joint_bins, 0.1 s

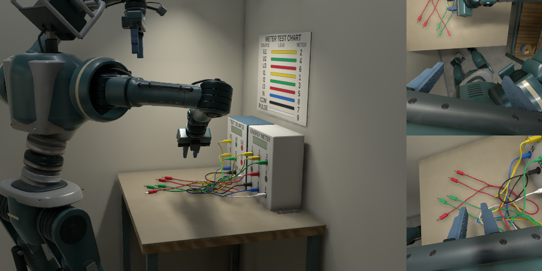R joints 88 71 -107 122 80 -33 0, 442 -194 150, 40 52 -75, 79 -62 -1, 26. L joints 143 -4 -88 75 -33 93 -144, 256 -132 507, -8 -12 -99, -76 -63 14, 110. Torso joints 479. Base. Camera -770 -1243 520, 76 62 -19, 63 -77 1

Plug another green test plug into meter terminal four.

122 116 134 115 159 119 82 59 128 128 128 128 128 128 128 255 128 128 128 128
